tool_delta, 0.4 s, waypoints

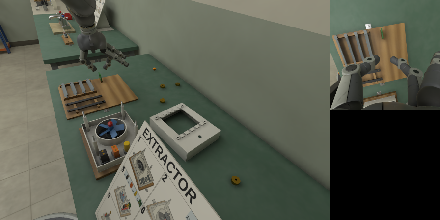R -291 387 793, -1 97 25, 95 -7 31, 28, tips 0 -27 176, 30 125 157, 0 25 178, -30 124 157. Base. Camera 511, 3 63 78, 100 -5 0

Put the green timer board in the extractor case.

R557492541507508477501t500500500i500499500m500500500r500500500 B500500500
